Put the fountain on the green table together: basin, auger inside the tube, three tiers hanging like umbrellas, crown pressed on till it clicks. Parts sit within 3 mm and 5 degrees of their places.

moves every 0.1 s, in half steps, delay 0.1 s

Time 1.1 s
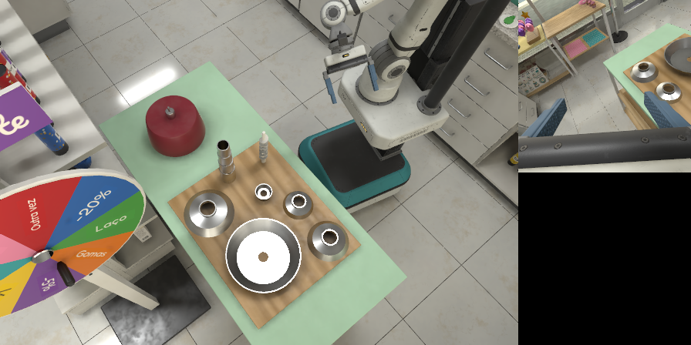C565 R569737418529553420404522481110e636676492

hold
B504500504
B514500515
B528501530
B539501546
R499502497 B544501554
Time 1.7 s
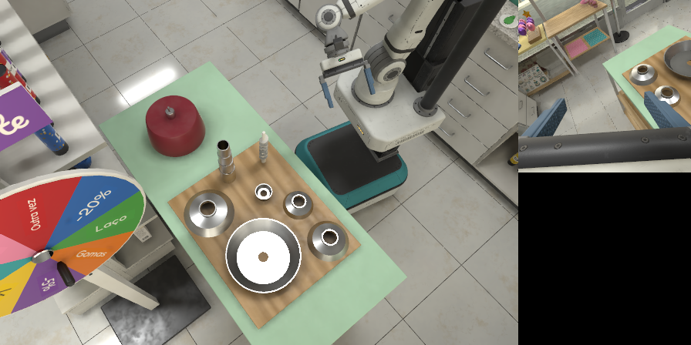C565 R565737413531553421405522478110e632676490

B544501560
B537502557
B525501548
hold
R504498502
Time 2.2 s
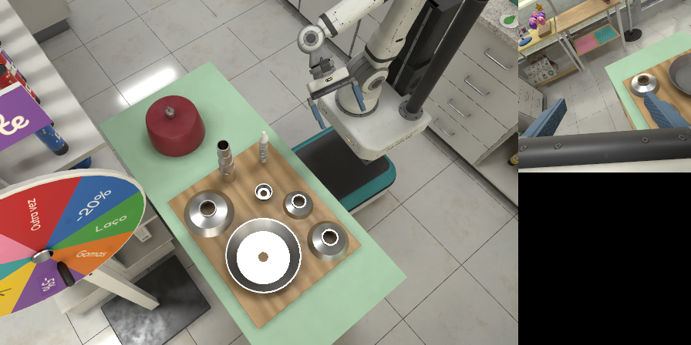C565 R559738399541553426409523466110e615676483

R502498501
hold
hold
hold
hold
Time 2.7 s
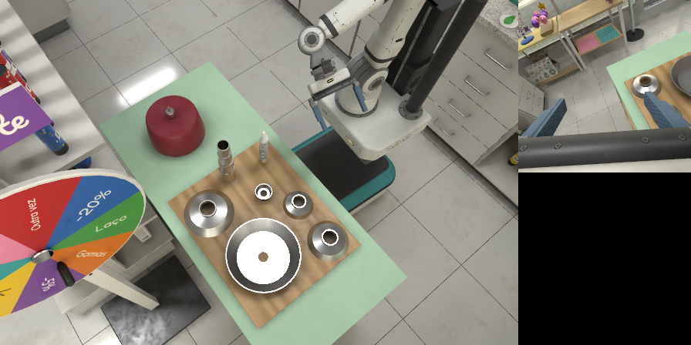C565 R560737399542553426409522465110e614676483

hold
R485516487498500508493 B500500500
R470532476495500518482
R454548463493498528500
R449556460494496536475
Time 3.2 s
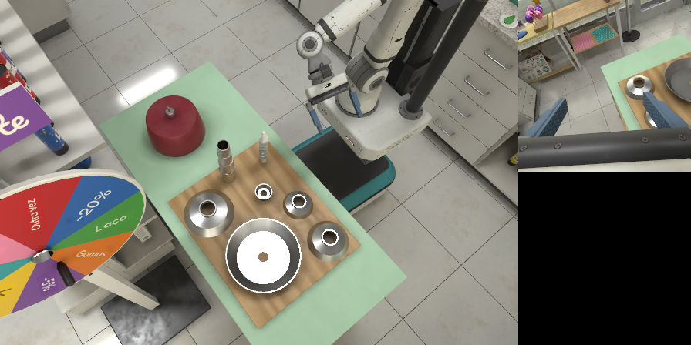C565 R556741396538554425408515464102e611675482

R449558460495494538500
R448558462495494538484
R452554464496492539500
R453554465496492539490
R453552465498490540500
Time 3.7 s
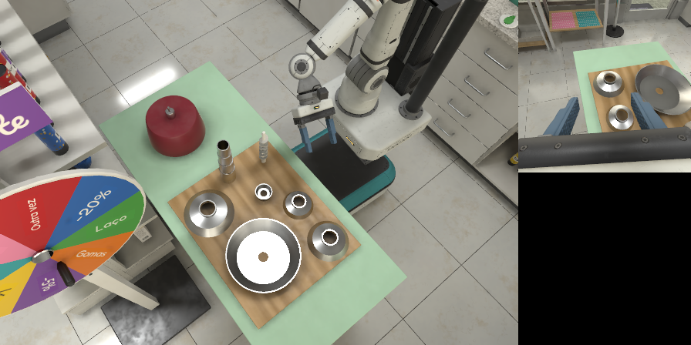C565 R543757385522562425412480457064e596673474

R455552466501490539491
R457550467501488539500
R457550467502486538491
R456552468504486537500
R455552466506486538490
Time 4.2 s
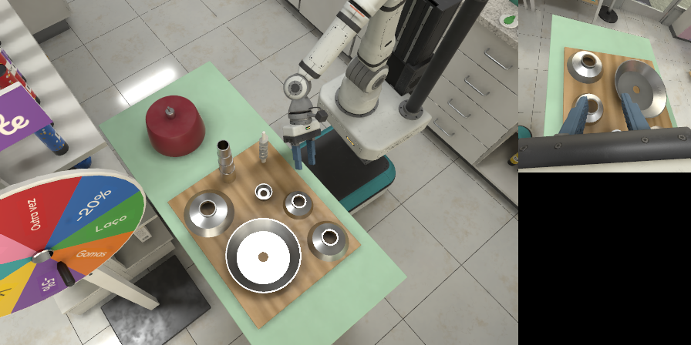C565 R532770377509568428429454447046e585674465

R457552467507484536500
R457552467507484536493
R455554466508484534500
R455556466510482535500
R452558464511480534500
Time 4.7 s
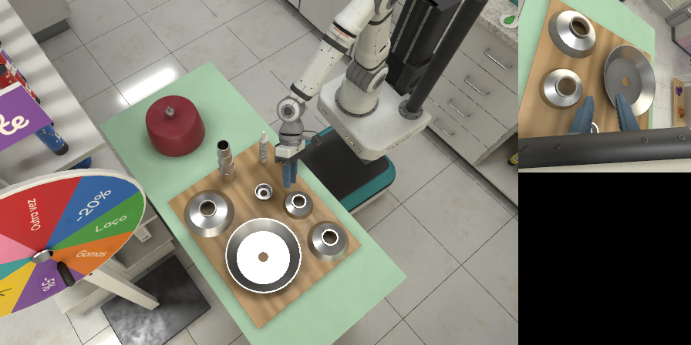C565 R522782369499574432451441436030e575676456

R453562462512480532500
R454562460513482530500
R455560461512482527500
R463550468509486521500
R474538476507490513500
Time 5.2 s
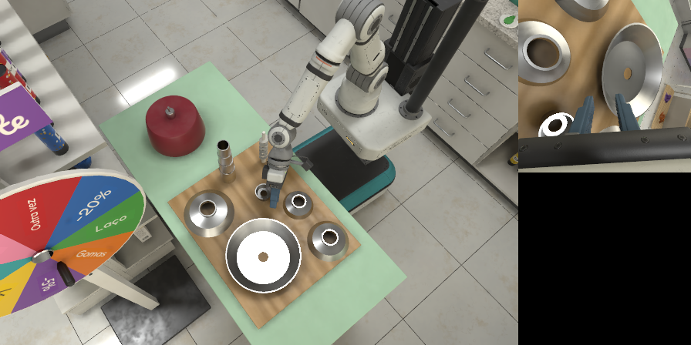C565 R510798360490579440480439423030e563683442

R489518487503494506500
R498506495501498503500
R500498500
hold
hold
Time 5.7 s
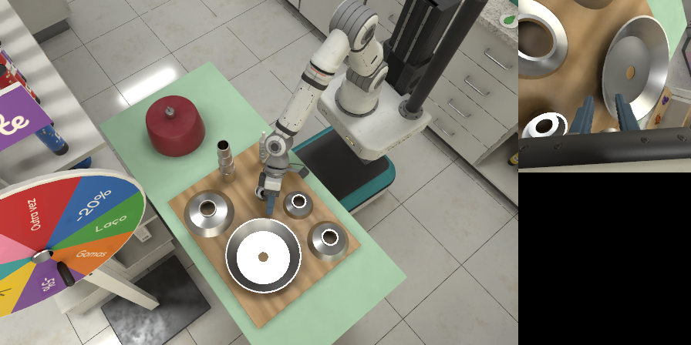C565 R508801357489580441485440422030e559686437

hold
R500518488502500501500
R498536476502500501493
R495548468
R497546469500500500491
R499536477
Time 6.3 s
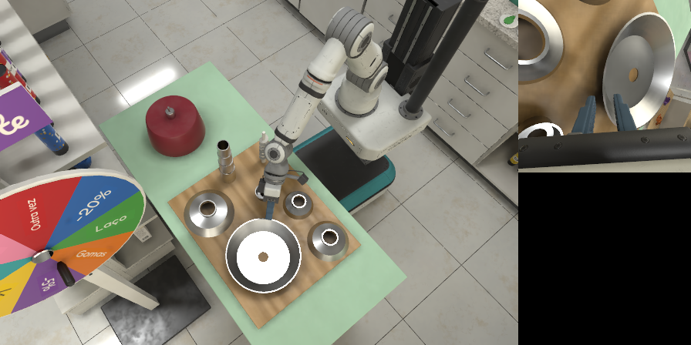C565 R508807353489580442485441421023e556689432

R499526481
R498512492
hold
hold
hold
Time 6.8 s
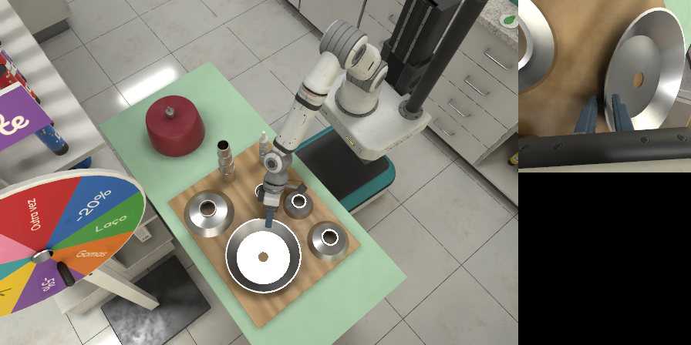C565 R507813350489581442485441421020e553693427

R500500500
R500500500500500500480
R499502497
hold
hold
hold
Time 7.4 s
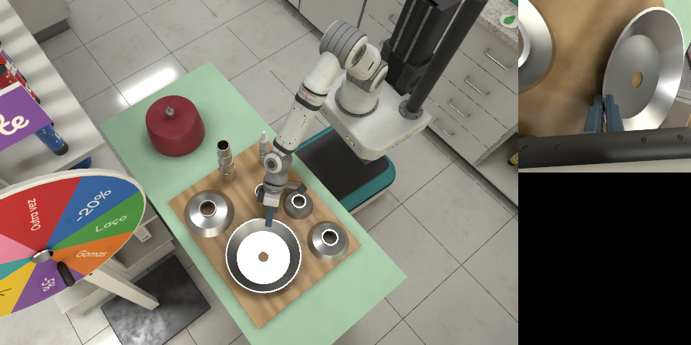C565 R507813349489580442485440421004e553693427

hold
hold
R499480502
R498454503
R489420508499502502500
R480398519497506501500
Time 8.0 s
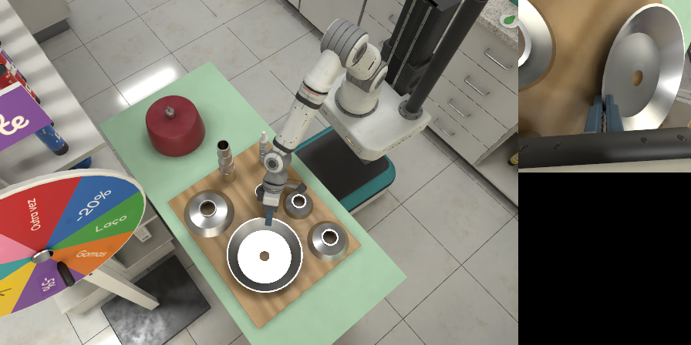C565 R507808350489581443485442420003e556690431

R467390530497508501500
R461392537498510499500
R453398542497512501500
R449402549497514501500
R447406557497516501500
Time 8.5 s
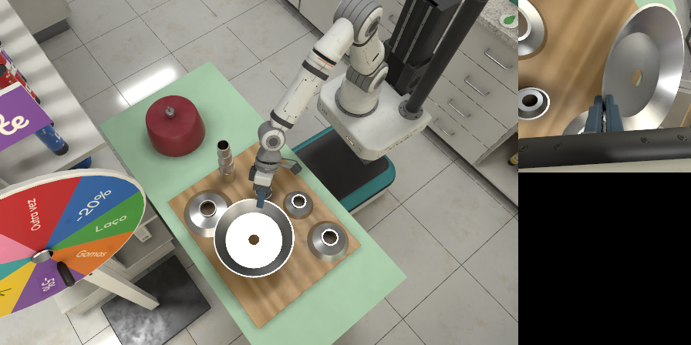C565 R499785357485582444479442421003e562683442

R445412561497518501500
R443420564497518501500
R442424571497518501500
R441430577496518503500
R440436581496520503500
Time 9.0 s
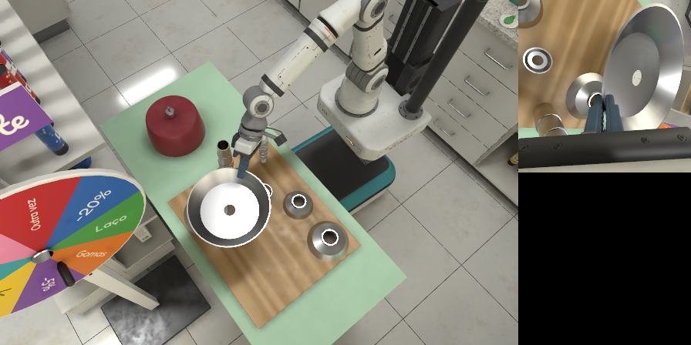C565 R485765373477582447468442425003e567678454

R440444586496522503500
R440452590497522501500
R440460595497522501500
R441468597497522501500
R443480601499524502500
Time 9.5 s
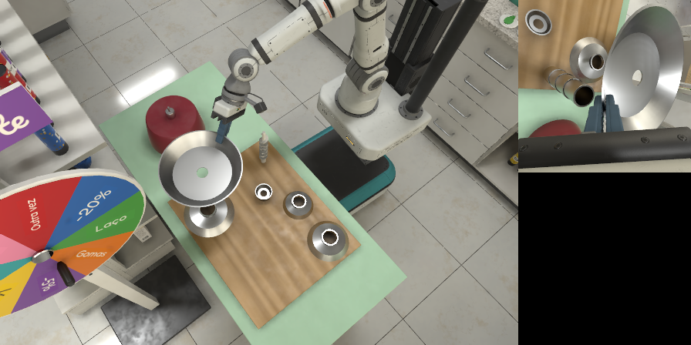C565 R469751397467581452453442433003e570676462

R446488605499524502500
R449500607498524503500
R451510608496524503500
R456522606499522502500
R459530605499522502500
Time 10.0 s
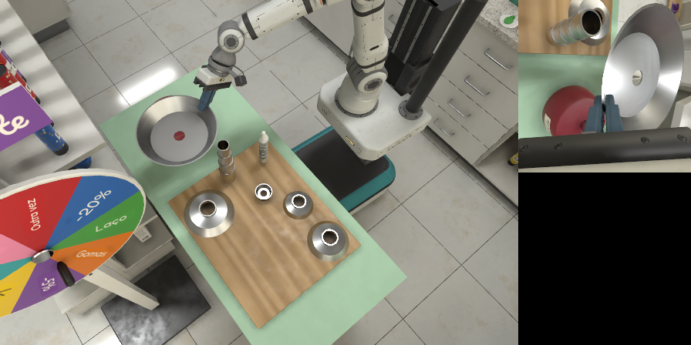C565 R456751423458581459441441445003e567677467

R464542604499522502500
R468550601499522502500
R473560593499518502500
R479566582499516502500
R486566561499512502500
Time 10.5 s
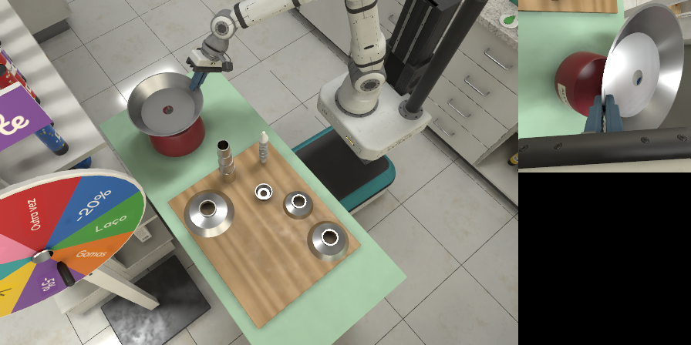C565 R448761446452581467432442455003e562678470

R492556539499508502500
R497546517
R500534504
R500518500
hold
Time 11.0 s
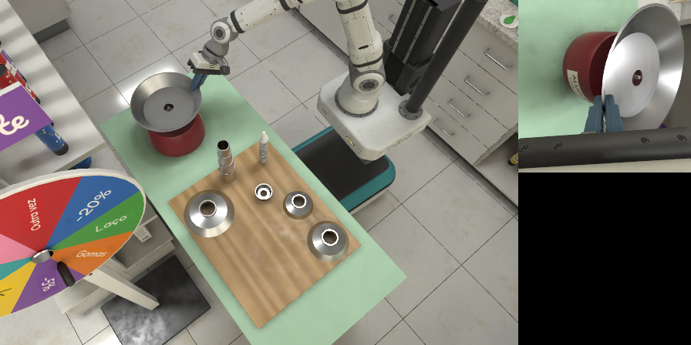C565 R446776455450581470430442459003e556680472

hold
R501496498498500503500
hold
hold
hold
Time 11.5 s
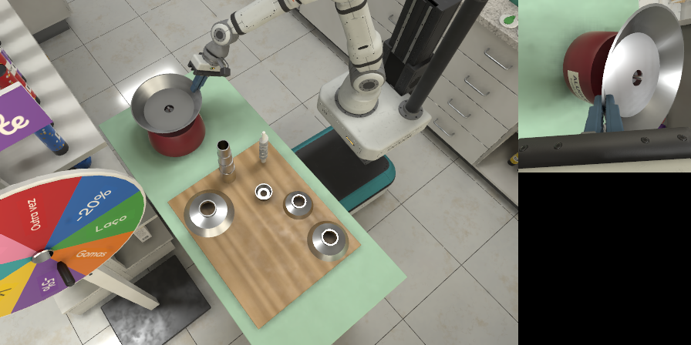C565 R446776455450581470430442459003e555680472

R500496500498500503500
hold
R500504500495500504500
R500512500
R502518501
R500518500
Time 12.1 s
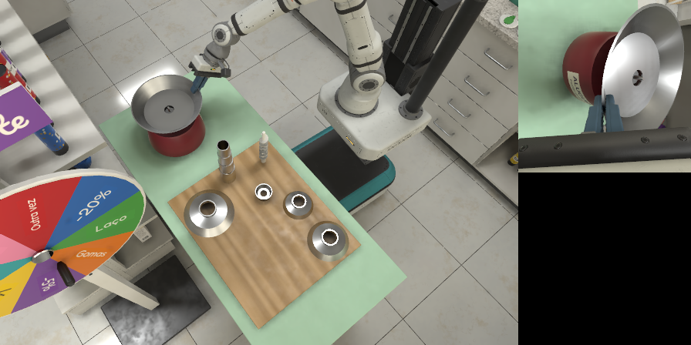C565 R446778455449580469431440460003e555681473

R501526498
R500534500
R500530500
R500520500
R500508500
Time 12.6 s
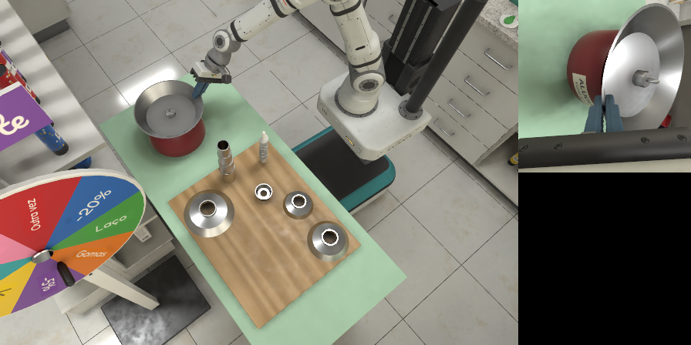C565 R446786455449580469430440460003e551682473

hold
R500498500499500502500
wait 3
R500498500500500500518
hold
hold
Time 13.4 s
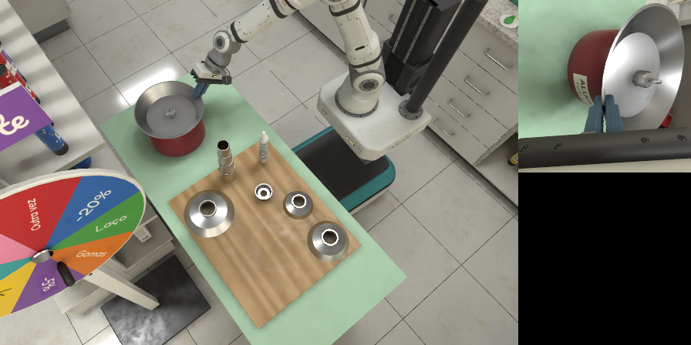C565 R446787455449580469430440460004e550683473

hold
hold
hold
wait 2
R514480508500502500500
R527458513498504499505
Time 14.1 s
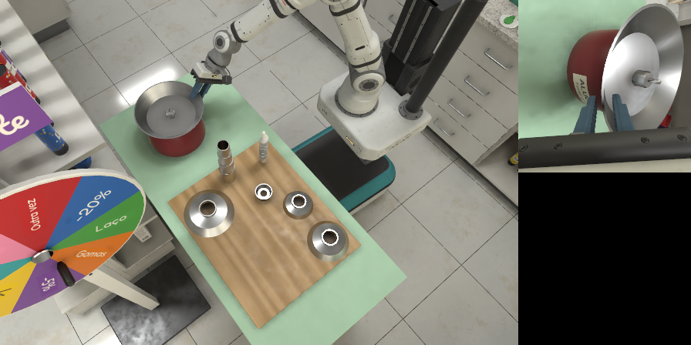C565 R446786455449580469431440460021e550683473

R541442505493510496500
R548442488488516493508
R550450464481520489500
R554456450476522486503
R553466443473524483500
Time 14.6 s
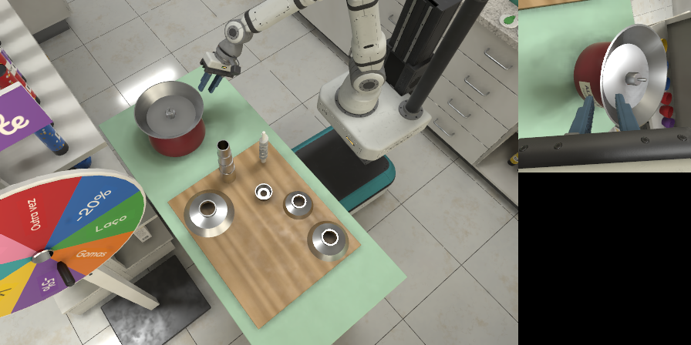C565 R457773452449579467424440475032e565677472

R551472442473524483500
R551476442475524484500
R552480444475522484505
R553482447474522481500
R554484450475522479500
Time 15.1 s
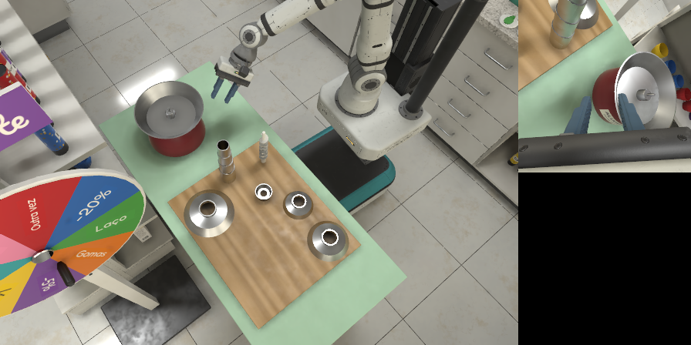C565 R470767438452578460414450505037e577674470

R554486453475524479500
R556488454475524479504
R559488455476522477500
R563488457476520477500
R570490457477520476500
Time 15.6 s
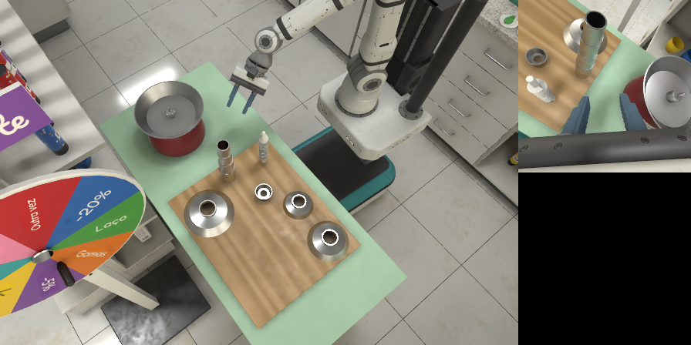C565 R484764426458577453410470532041e588673471

R575492460479520477500
R578494464481518476500
R578496468481516478500
R564502476485512482500
R547506483489508487500
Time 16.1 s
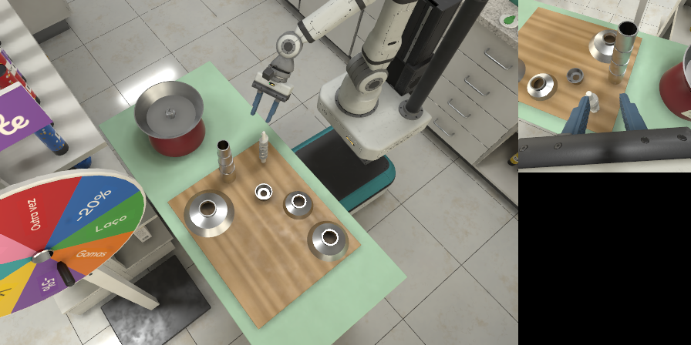C565 R503762417464576446413495550041e601673474

R522506489
hold
R500500500
hold
hold
R494516490
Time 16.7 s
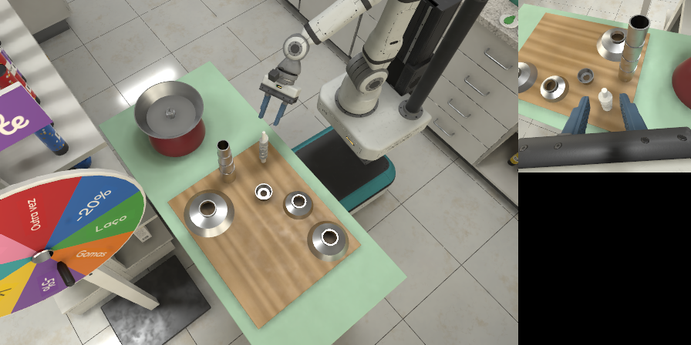C565 R507763416466576444414500552041e604674476

R487532479501500498490
R482546471
R483544472500500500485
R488536480
R492524486
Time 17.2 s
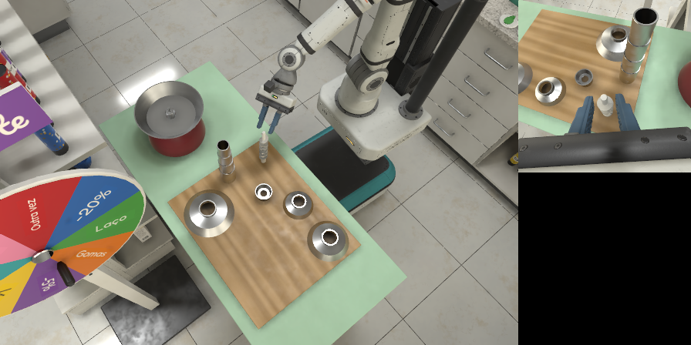C565 R504772410467576445414500552026e593673472

R495512493
hold
hold
hold
hold
R498502499500500500473
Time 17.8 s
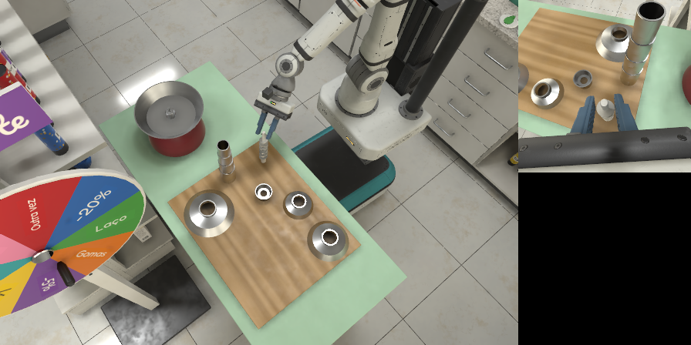C565 R503774409466576445414500552026e591673471

R499502497
R499502497
hold
hold
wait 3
R500476500
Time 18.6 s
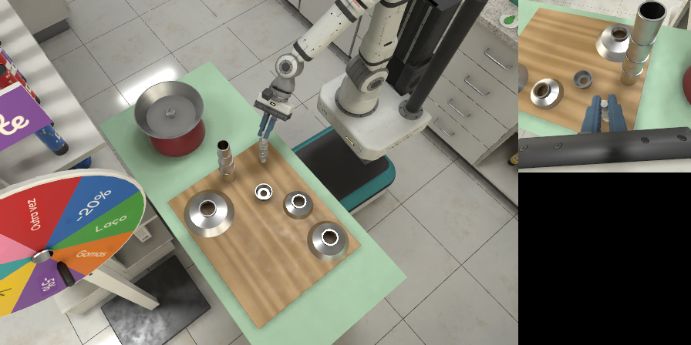C565 R503774409466576445414500552009e591673471

R499450502
R494426503
R484418507500504500500
R462414515500508500500
R442412525500512500500
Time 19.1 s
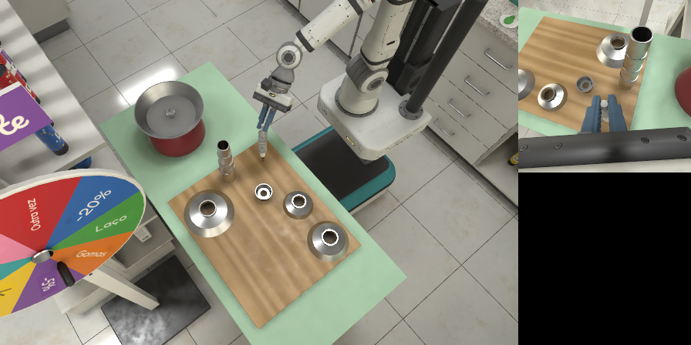C565 R502762409466576445415500552009e597673474

R422418532500516500500
R411428535500518500500
R403436537500520500500
R400442540499518502500
R397450541499518502500
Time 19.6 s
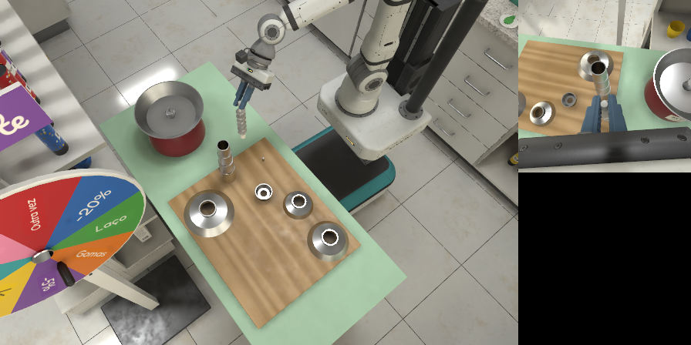C565 R483743417460576450422501563009e593673472

R394456541499518502500
R391462542502518501500
R391466542502516501500
R390474544499514502500
R389480546499514502500
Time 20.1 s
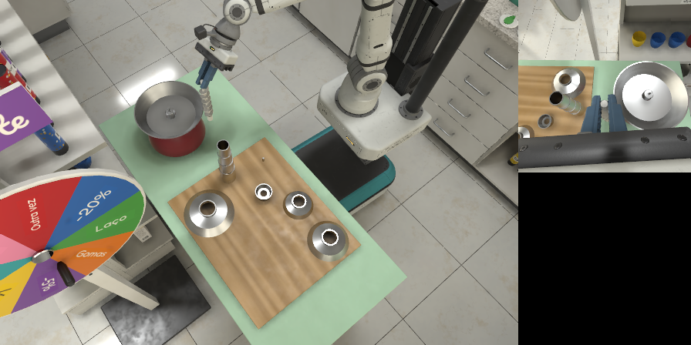C565 R453731428452576457433500575009e571676469

R388488545499514502500
R391494542502514501500
R406504537502510501500
R426510529499508502500
R455518518
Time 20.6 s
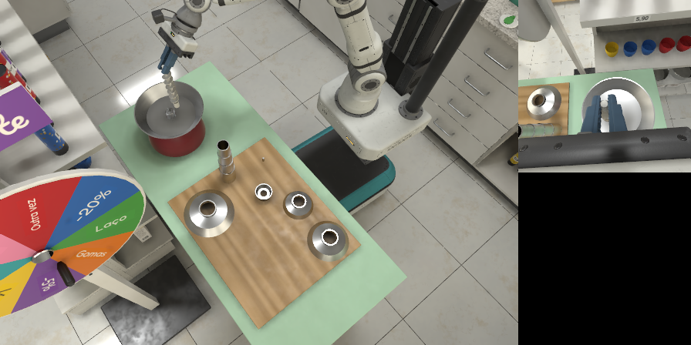C565 R427730438448576462441500581009e550683469

R479520509
R495514502
hold
hold
R503506499
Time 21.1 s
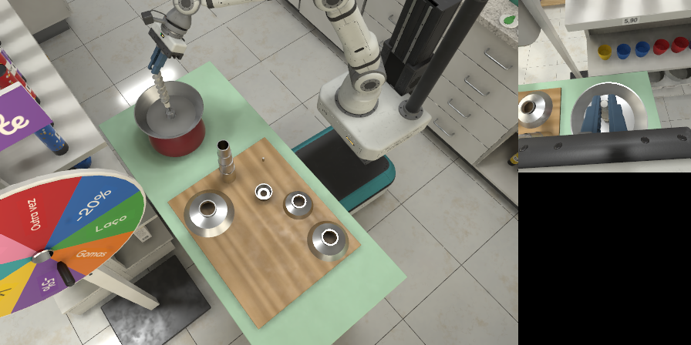C565 R423733440447576462442500582009e547684469

R503512499
R502516501
R502516501
R502522501
R502528501
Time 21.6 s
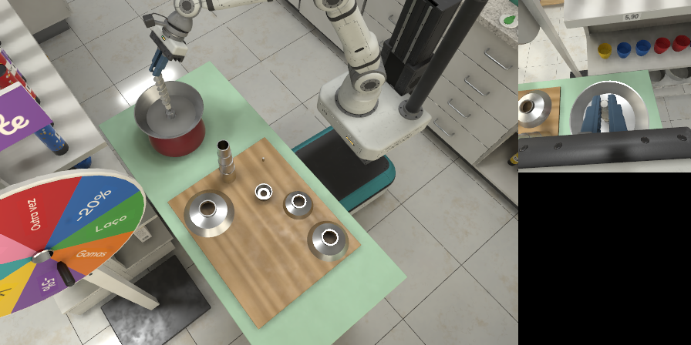C565 R423736440447576462442500582009e547684469

R500526500
R500518500
R500508500
hold
R500504500
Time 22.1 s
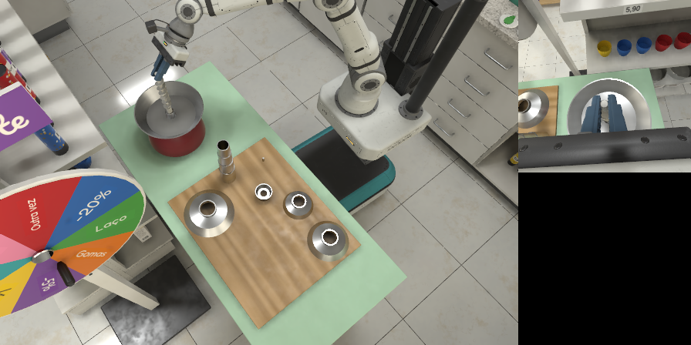C565 R423741440446576462442500582009e547684469

hold
hold
R500502500501500498520
R500500500
hold
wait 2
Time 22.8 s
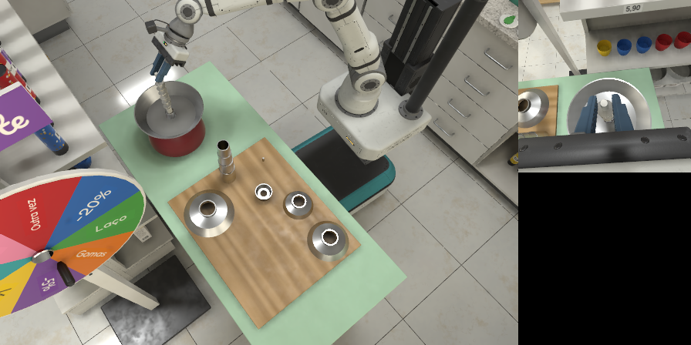C565 R423741440447576463442500582029e547684469

hold
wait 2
R512484507500502500504
R524470514500502500508
R537472507
R545492493500498500516
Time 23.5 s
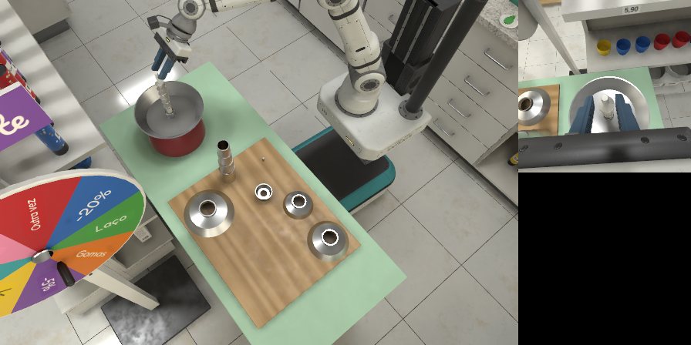C565 R426737442446576463443500582033e549683469

R560514472500492500500
R575526457499488502509
R588534446499486502500
R591540441499484502509
R592544439497482501500
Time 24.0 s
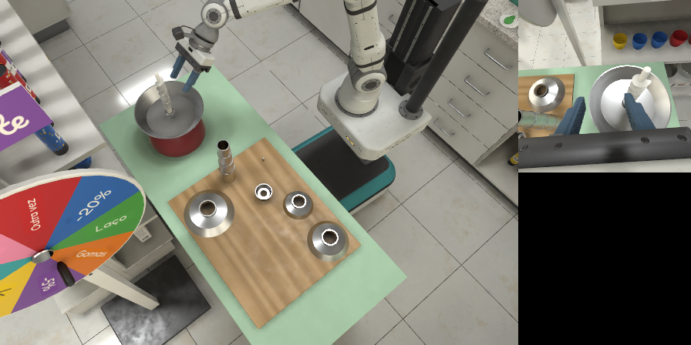C565 R444742433449575459437500578058e562678469

R590546438497482501509
R586548436497482501500
R586552433499480502500
R579556432500478500500
R573560431498478499500
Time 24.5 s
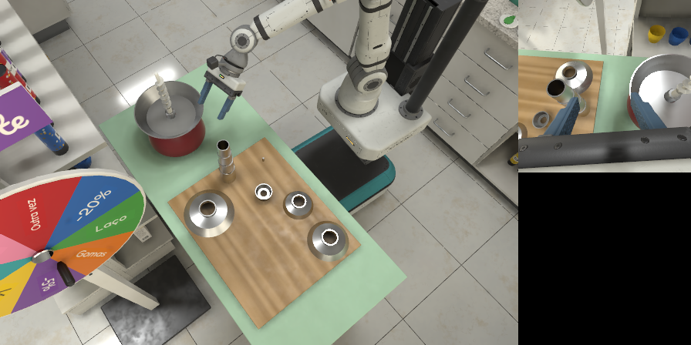C565 R466754417455574450425499566072e575675468

R560564430497480501500
R545564436497482501500
R523554451498488499500
R505540466498492499500
R498522483
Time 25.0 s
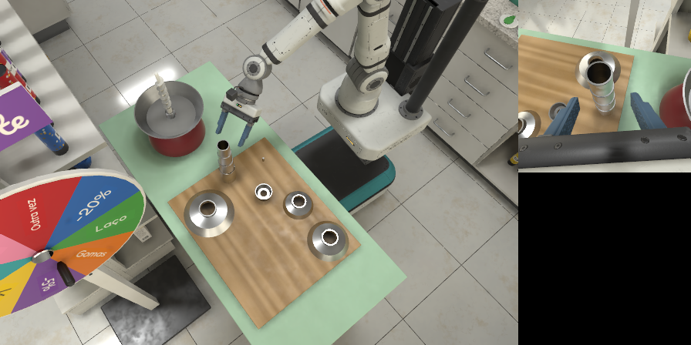C565 R477770401463573443416500555072e572676464

hold
hold
hold
hold
R492516489
R487532479500500500491
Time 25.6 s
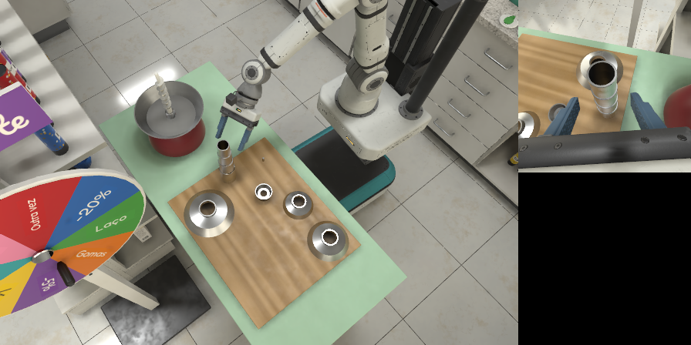C565 R477771401463573442416500554072e571676463

R480546470
R481544473500500500490
R485534478
R490524485
R495512493
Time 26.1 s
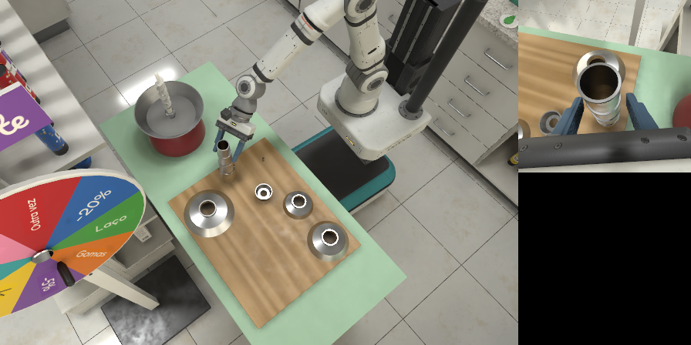C565 R473781394463573443416500554059e561679458

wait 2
R500498500
hold
R500500500500500500470
R499500497
R499502497
hold
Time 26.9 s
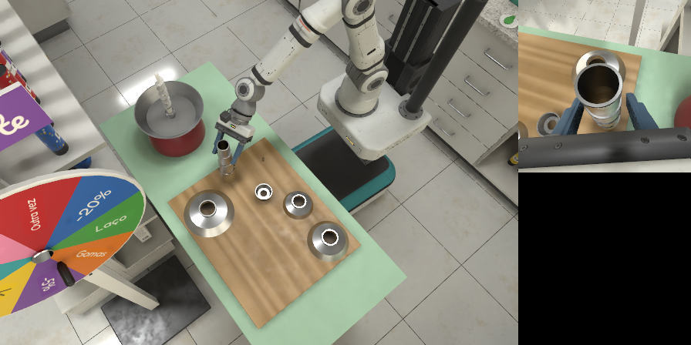C565 R472782394463573443416500554059e560680457

hold
hold
hold
hold
R502476501
R501450503
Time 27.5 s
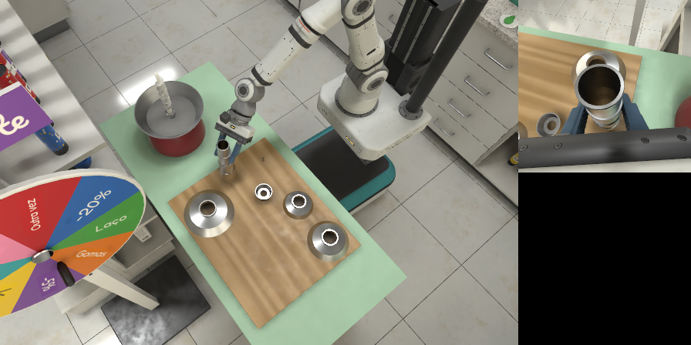C565 R472782393463573443416500554043e560680457

R497418505
R491402511500502500500
R481390517500504500500
R475388525499508502500
R467390530499510502500
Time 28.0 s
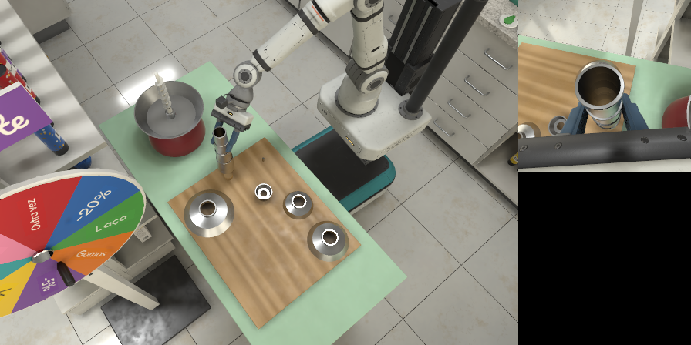C565 R470763395463573443417501555043e568677461

R464392535499510502500
R461394537500510500500
R457398540500510500500
R453400542499512502500
R451402546499512502500
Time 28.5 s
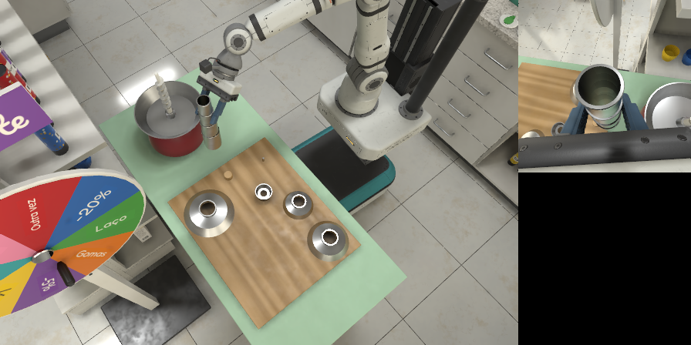C565 R461737404458573446422501562043e572676465

R450404548499512502500
R446408550500512500500
R442412554500514500500
R440414558499514502500
R436420560501516503500
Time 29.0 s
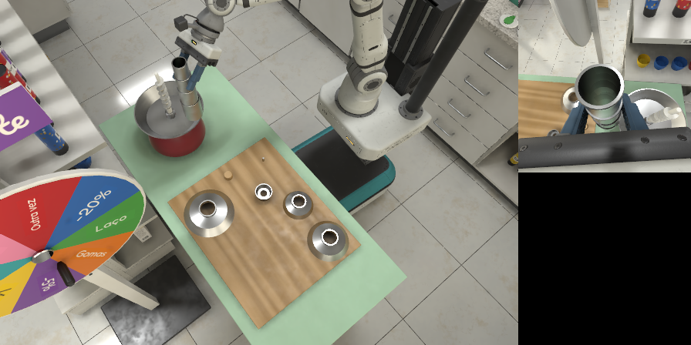C565 R448713416453573451429501570043e566677466

R432428563501516503500
R428438567499516502500
R426450571499514502500
R433468566499514502500
R446488552499510502500
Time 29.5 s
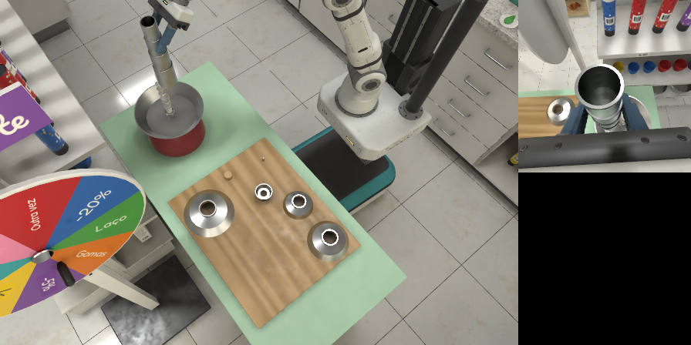C565 R430696432446573458438500579043e550683467

R467506530499508502500
R485516514
R498514503
hold
hold
